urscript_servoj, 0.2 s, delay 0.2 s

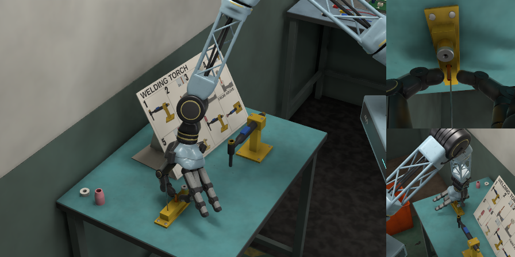R joints 29 52 26 112 -4 13 -150, 698 2 46, 17 30 -94, -78 62 6, 18, tips 0 -22 158, 30 124 158, 0 19 160, -30 124 158. Torso joints 587. Camera 631 1297 1196, 1 -82 -57, -100 -1 0
servoj([0.5074, 0.9137, 0.4594, 1.9539, -0.0773, 0.2284, -2.6123])
rq_move(224)
set_thumb([0.000, -0.022, 0.158])
set_index([0.030, 0.124, 0.158])
set_middle([0.000, 0.019, 0.160])
set_ring([-0.030, 0.124, 0.158])
set_torso([0.587])

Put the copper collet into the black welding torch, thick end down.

servoj([0.5082, 0.9157, 0.4613, 1.9496, -0.0814, 0.2340, -2.6170])
rq_move(244)
set_thumb([0.000, -0.016, 0.158])
set_index([0.030, 0.125, 0.158])
set_middle([0.000, 0.014, 0.160])
set_ring([-0.030, 0.125, 0.158])
